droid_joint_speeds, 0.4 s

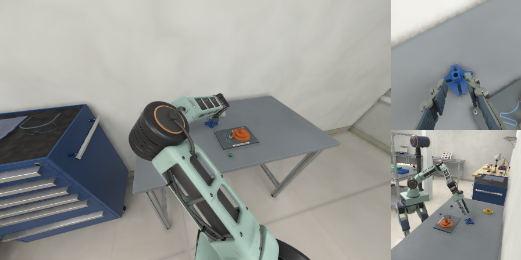R joints 110 -55 107 102 -87 -37 -56, 672 217 86, 66 13 -74, 21 -98 1, 38. Torso joints 281. Base. Head 15 42. Camera 1 156 575, 72 19 -66, 25 -97 0

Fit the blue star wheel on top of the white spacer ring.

[0.06, -0.06, 0.05, -0.06, 0.04, 0.01, 0.00, 0.72, 0.000, 0.000, 0.000, 0.000, 0.00, 0.00]
